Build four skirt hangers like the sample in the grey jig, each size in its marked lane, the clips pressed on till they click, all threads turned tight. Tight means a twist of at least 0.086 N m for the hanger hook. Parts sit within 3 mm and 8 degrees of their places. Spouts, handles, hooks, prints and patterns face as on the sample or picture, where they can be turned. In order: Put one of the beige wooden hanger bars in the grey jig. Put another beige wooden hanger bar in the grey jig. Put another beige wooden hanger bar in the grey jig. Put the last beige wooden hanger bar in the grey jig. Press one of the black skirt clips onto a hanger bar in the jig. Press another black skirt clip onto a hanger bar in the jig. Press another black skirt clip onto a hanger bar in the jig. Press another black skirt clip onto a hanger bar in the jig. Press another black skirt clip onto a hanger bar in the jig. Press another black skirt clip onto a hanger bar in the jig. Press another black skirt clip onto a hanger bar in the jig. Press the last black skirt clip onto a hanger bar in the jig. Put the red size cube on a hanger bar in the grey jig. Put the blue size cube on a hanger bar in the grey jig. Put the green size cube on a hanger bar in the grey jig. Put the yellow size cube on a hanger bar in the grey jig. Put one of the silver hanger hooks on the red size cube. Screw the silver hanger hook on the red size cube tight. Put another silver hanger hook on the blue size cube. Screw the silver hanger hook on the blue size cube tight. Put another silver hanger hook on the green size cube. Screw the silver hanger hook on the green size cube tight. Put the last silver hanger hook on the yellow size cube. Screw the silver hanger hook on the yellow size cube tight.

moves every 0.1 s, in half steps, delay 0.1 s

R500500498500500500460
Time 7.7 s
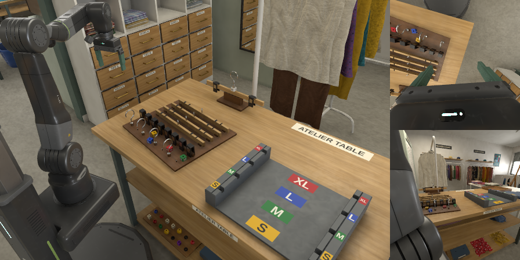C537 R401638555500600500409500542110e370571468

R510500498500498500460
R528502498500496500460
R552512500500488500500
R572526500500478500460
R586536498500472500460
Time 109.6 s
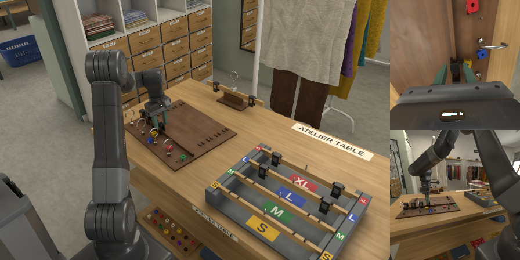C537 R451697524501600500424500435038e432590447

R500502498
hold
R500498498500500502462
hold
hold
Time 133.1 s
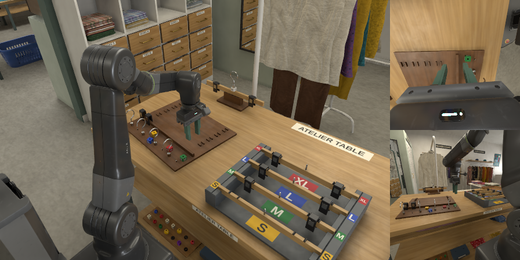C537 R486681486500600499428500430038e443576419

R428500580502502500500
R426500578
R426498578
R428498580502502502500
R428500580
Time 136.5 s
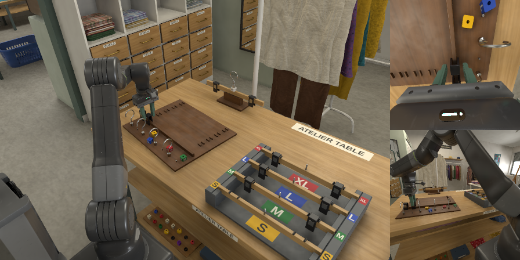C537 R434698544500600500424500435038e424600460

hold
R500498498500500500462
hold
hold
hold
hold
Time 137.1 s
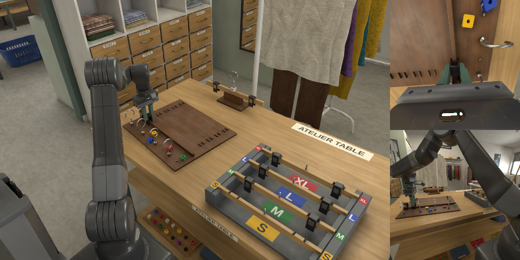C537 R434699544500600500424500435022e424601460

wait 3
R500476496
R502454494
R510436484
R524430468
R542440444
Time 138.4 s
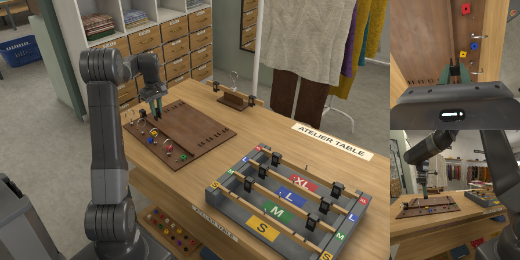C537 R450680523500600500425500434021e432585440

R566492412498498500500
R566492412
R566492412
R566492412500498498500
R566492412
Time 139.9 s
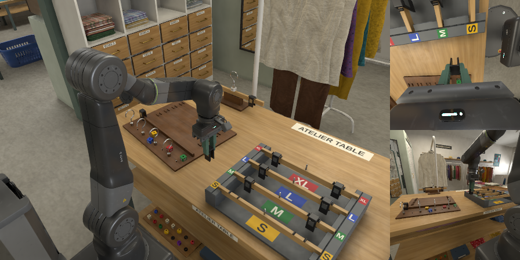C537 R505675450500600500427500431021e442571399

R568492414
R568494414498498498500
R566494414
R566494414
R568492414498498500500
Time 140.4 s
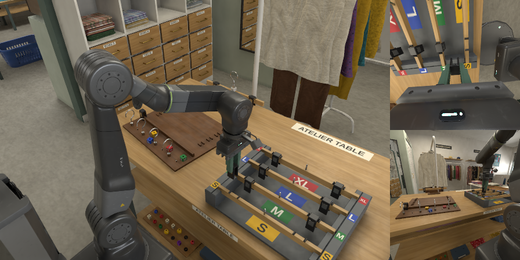C537 R523673426500600500429500430021e447572396

R568492414
R568494416
R568494416
R566494414500498498500
R566494414
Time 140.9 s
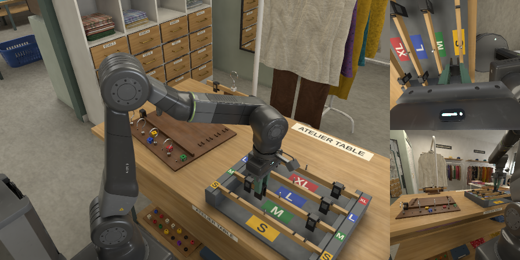C537 R542671402499600500429500429021e459574394

R564496416
R558502424498498500500
R550510432
R540520448
R528526464
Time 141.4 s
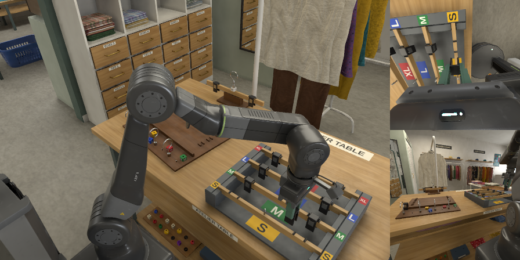C537 R559672380499600500431500428021e474579389

R514526480
R504522492
R500512498
R498502500
hold
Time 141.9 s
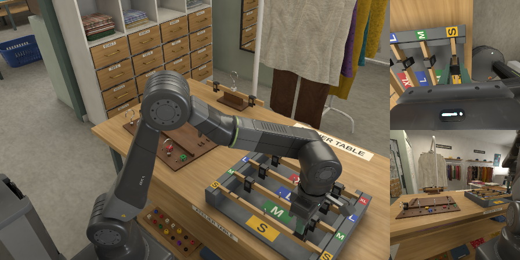C537 R564678374500600500431500428021e480582387

hold
hold
hold
R496498502
hold
R496498502
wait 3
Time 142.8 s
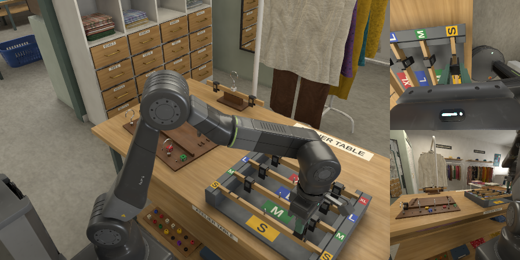C537 R563678375500600500431500428021e480582387

R500510500500498500500
R500520500
R500526500
R500528500
R498530500
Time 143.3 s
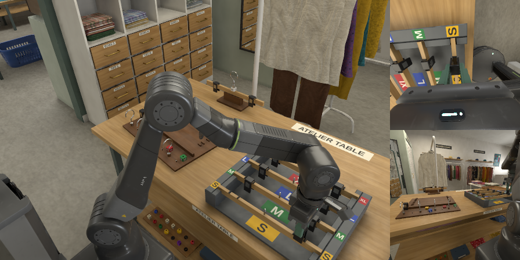C537 R564683375500600500431500427021e481583387

R498532500
R496528500
R498524502
R498522502
R498520500
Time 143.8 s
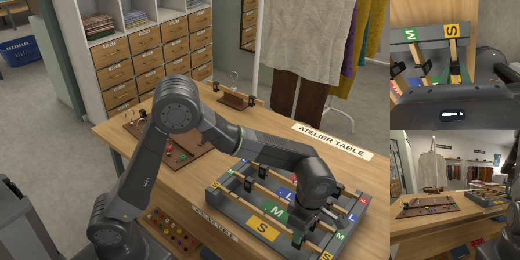C537 R564691375500600500431500427021e485585387

R498518500502500498500
R498526500
R498528500
hold
hold
R498514500
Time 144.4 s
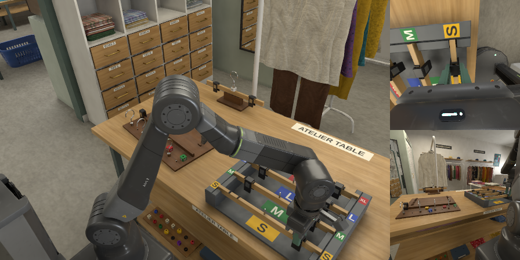C537 R564692375501600500431501427021e486585387

R498502500500500502517
R498500500
R498500500500500500500
hold
hold
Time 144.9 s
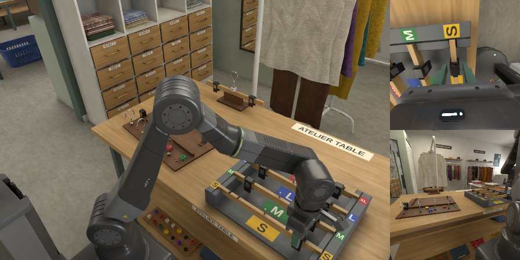C537 R564692375500600500431500427038e485585387

hold
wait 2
R498478500
R496458502
R488450512
R480450524
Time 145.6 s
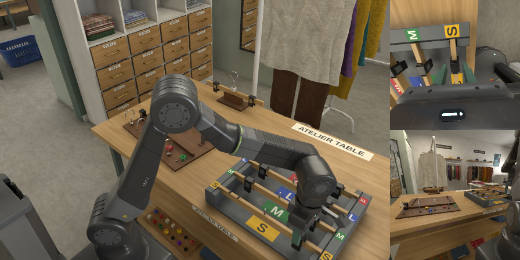C537 R563688375500600500431500427038e483584387

R462458548
R444470570500502500500
R436482580
R434492582
R434498582
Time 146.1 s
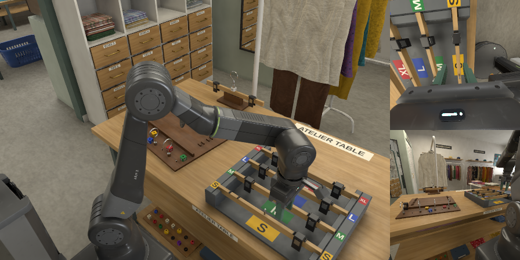C537 R552678389501600500431500428038e469577392

R434500584500502500500
R434498584
R434498582
R434500582502502502500
R434500582
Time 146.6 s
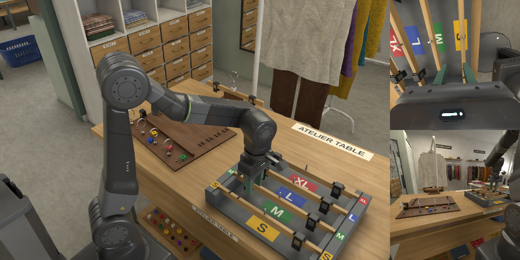C537 R534678413501600499430500429038e455573396

R434498582
R434498584
R436500584500502500500
R436500582
R434498582
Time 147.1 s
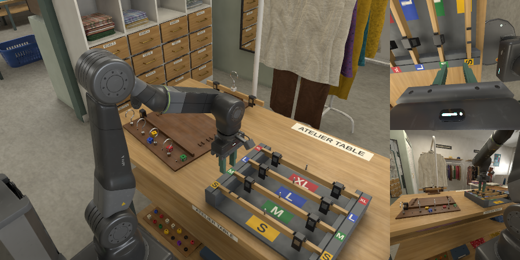C537 R516678436501600500429500430038e446572398

R434498584
R436500584502502502500
R436500584
R436500582
R436498582500502500500
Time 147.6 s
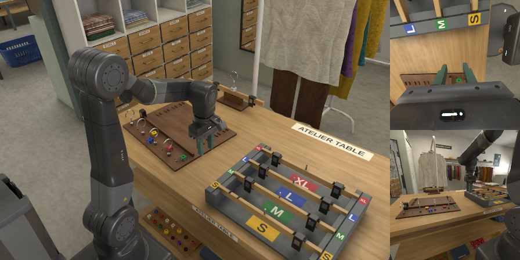C537 R498678459500600500428500431038e442572403

R436498584
R436500584
R436500584
R436500584502502502500
R436500582
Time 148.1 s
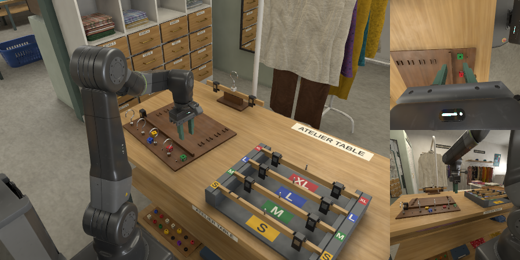C537 R480678482501600499427500431038e440574413

R436500582
R436498582
R436498582500502500500
R436500582
R436500580
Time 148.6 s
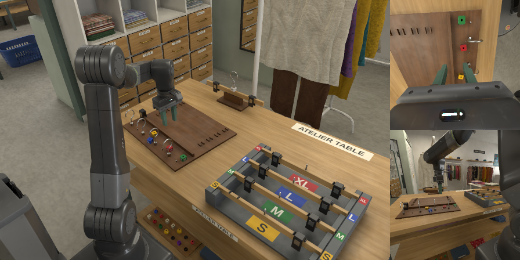C537 R462678506500600499426500433038e436579427

R438498580502502500500
R438498580
R436500580
R436500580
R438502580502502502500
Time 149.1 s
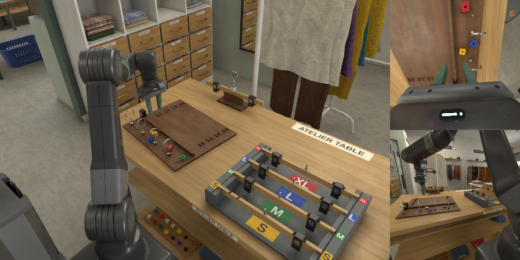C537 R444678529501600499425500433038e429587444

R440506576
R444514568
R452522558
R466532542
R480536526500502500500
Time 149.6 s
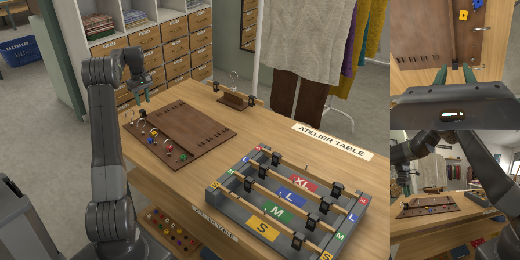C537 R428682550500600500425500434038e422601460

R490530510
R496522502
hold
R500502498
hold
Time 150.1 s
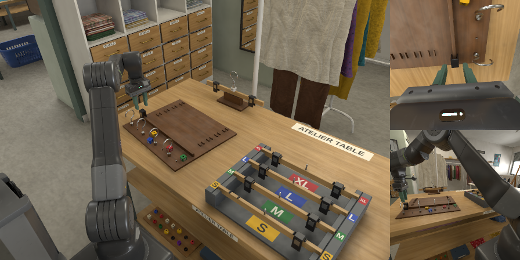C537 R425689554500600500424500435038e420606465

hold
hold
hold
R502498496
R504498494
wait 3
R498510498502500500500
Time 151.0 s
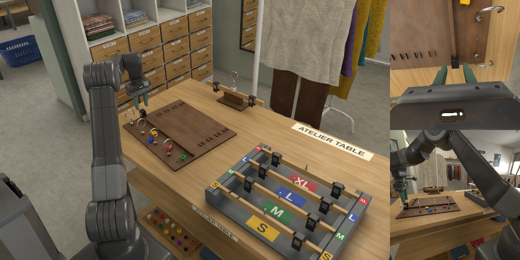C537 R426689553500600500424500435038e420605464

R498522500
R498528500
R500530498
R500526498
R500520496
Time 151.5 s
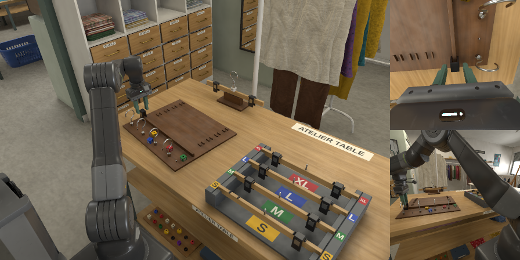C537 R425695554500600500424500435038e420607466

R500510498
hold
hold
R500498496500500500462
hold
hold
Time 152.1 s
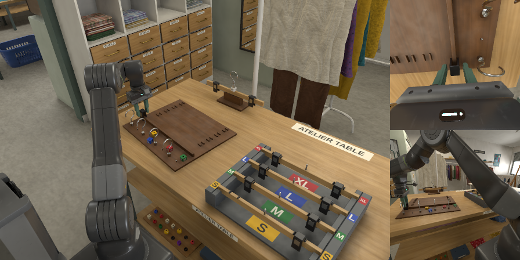C537 R425699554500600500424500435038e420608466

hold
hold
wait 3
R500476498
R502452496
R506426490
